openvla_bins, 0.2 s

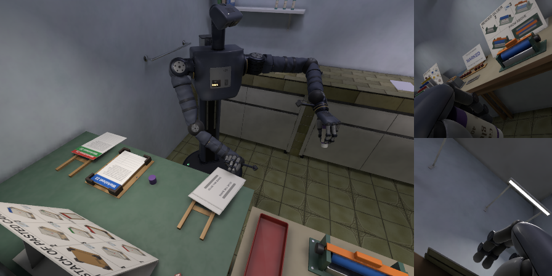R 113 160 912, -42 53 -74, 2 -81 -59, 22, tips 15 28 124, 24 65 125, 6 65 125, -10 40 66, -22 39 59. L 548 10 912, 4 98 21, -10 -20 97, 23, tips 15 -28 124, 24 -65 125, 5 -66 125, -10 -43 56, -22 -42 51. Base. Camera 1506, 1 -79 -61

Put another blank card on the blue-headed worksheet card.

127 129 127 128 128 128 60 128 128 128 128 128 128 128 128 128 128 128 128 128 128 128 128 128 128 128 128 128 21 128 128 128 128 128 128 128 128 128 128 128 128 128 128 128 128 128 128
